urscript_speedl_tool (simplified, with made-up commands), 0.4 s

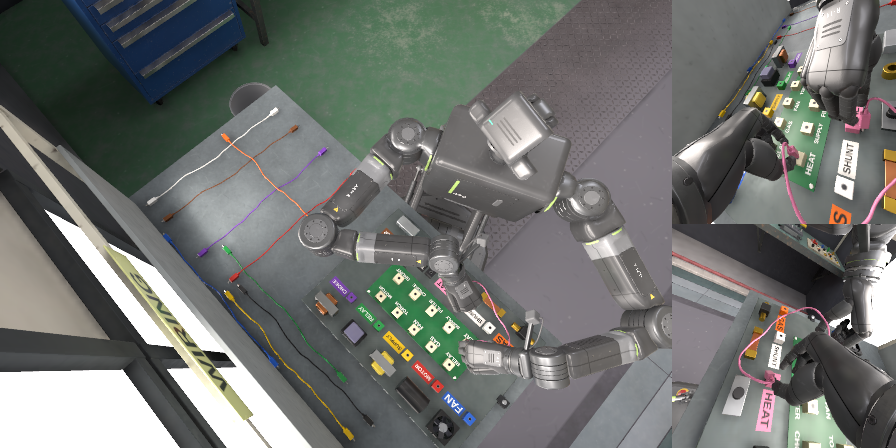R 337 1093 180, 14 99 9, 52 0 -86, 10, tips 16 29 124, 15 64 125, 7 44 74, -10 40 66, -22 40 58. L 338 1086 50, 2 99 17, 100 -1 -6, 9, tips 15 -30 125, 15 -64 126, 6 -43 73, -10 -40 66, -21 -40 59. Base. Camera 1169, -1 94 33, 100 1 0

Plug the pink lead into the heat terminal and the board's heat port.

right: speedl(in_tool([0.000, 0.000, 0.000, 0.00, 0.00, 0.00]), a=5)
right: rq_move(229)
right: set_thumb([0.000, 0.000, 0.000])
right: set_index([0.000, 0.000, 0.000])
right: set_middle([0.000, 0.000, 0.000])
right: set_ring([0.000, 0.000, 0.000])
right: set_little([0.002, -0.003, 0.003])
left: speedl(in_tool([0.000, 0.002, 0.003, 0.00, 0.00, 0.00]), a=5)
left: rq_move(231)
left: set_thumb([0.000, 0.000, 0.000])
left: set_index([0.000, 0.000, 0.000])
left: set_middle([0.002, 0.000, 0.002])
left: set_ring([0.000, 0.000, 0.000])
left: set_little([0.000, 0.000, 0.000])
set_base([0.000, 0.000, 0.000])
